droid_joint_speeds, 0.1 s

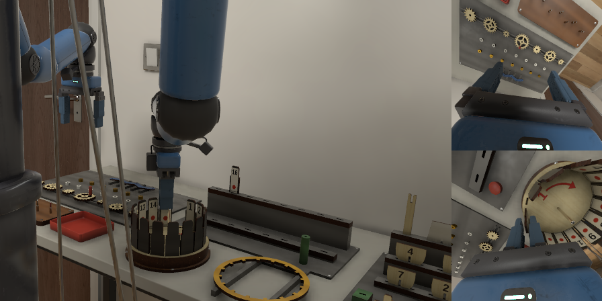R joints -29 4 86 0 -90 -90, 412 -28 89, 0 0 -100, -87 -50 0, 16. L joints 9 23 84 0 -107 -9, 565 296 224, 0 0 -100, 0 100 0, 94. Torso joints 845. Base. Camera -555 -462 455, 93 29 -22, 31 -95 6

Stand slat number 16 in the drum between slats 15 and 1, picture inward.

[0.00, -0.01, 0.10, 0.00, -0.09, 0.00, 0.83, 0.00, 0.00, 0.00, 0.00, 0.00, 0.00, 0.00, 0.000, 0.000, 0.000, 0.00]
